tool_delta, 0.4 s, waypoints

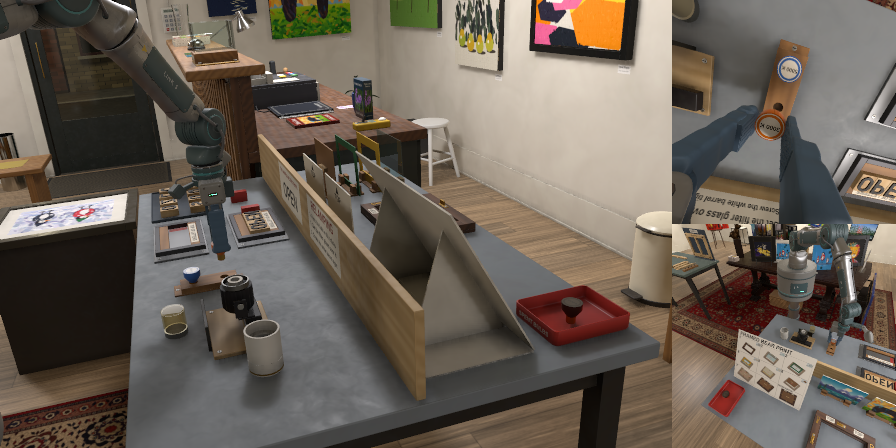R -282 466 1156, 1 100 1, -27 -1 96, 33. Base. Camera 559, -3 36 93, 100 7 0

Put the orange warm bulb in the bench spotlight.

R493370433500500500489 B500500500
